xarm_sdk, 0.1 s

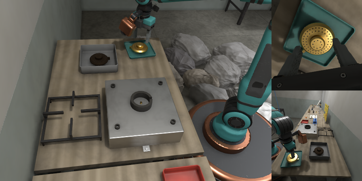R 595 -231 70, 0 0 -100, -87 50 0, 62. Camera 616 717 666, -1 -70 -72, -100 -5 7
arm.set_servo_cartesian([594.7, -231.4, 70.4, 179.9, 0.3, -120.0])
arm.set_gripper_position(480)

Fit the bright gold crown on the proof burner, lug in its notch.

arm.set_servo_cartesian([598.6, -225.1, 46.2, 180.0, 0.3, -120.0])
